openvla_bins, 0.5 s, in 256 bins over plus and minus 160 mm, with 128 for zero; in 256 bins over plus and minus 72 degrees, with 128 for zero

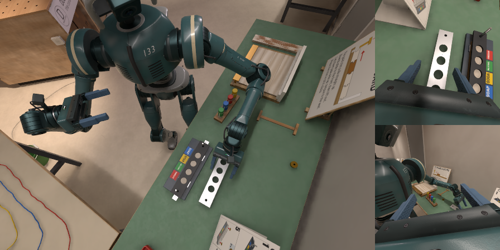R -257 -66 527, 96 -29 7, 26 72 -64, 110. L 149 199 740, -18 85 49, -88 -37 31, 80. Base. Camera 1663, -13 -42 -90

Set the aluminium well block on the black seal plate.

128 128 128 128 128 128 255 121 130 130 129 127 129 184 128 128 128
